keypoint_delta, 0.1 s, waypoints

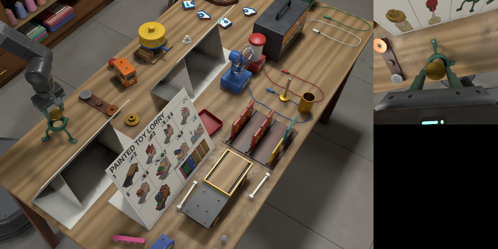R -499 1250 977, 0 100 0, -67 0 -74, 52. Base. Camera 1379, 0 80 59, 100 0 0

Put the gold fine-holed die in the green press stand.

R495525494497499495502499504 B500500500
